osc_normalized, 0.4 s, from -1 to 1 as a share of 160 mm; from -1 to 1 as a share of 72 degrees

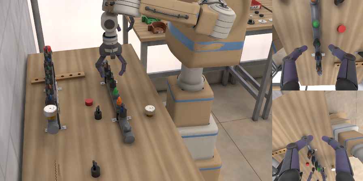R 291 -270 181, 0 0 -100, -97 25 0, 24, tips 0 -21 146, 0 20 147. L 368 50 119, -1 0 -100, 99 11 -1, 60, tips 0 39 146, 0 -38 147. Base. Camera 409 1249 840, -10 -82 -56, -99 12 1

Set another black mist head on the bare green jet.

[0.001, 0.004, 0.001, 0.000, 0.000, 0.000, 0.61, 0.000, 0.000, 0.000, 0.000, 0.000, 0.000, 0.228, 0.499, 0.005, 0.000, 0.001, -0.182, 0.06, 0.000, 0.000, 0.000, 0.000, 0.008, 0.002, 0.000, 0.000, 0.000]
